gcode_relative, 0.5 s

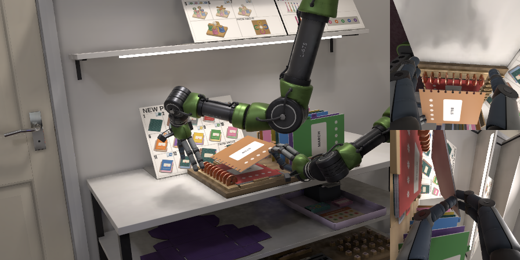R 369 183 898, 92 25 31, -36 23 90, 0, tips 0 -5 144, 12 7 147, -12 8 146. L 494 446 893, -1 -21 -98, 100 -7 0, 126, tips 0 75 145, 12 -74 147, -12 -74 146. Base. Camera -796 1016 1295, 89 -41 -21, -43 -90 -8

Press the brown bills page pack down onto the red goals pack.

T1 G91 G1 X0.1 Y0.9 Z-17.9 A-0.7 B0.1 C0.0 S0.0
T1 M100 (thumb) 0.0 -1.3 1.9
T1 M100 (middle) 0.0 -1.5 -1.5
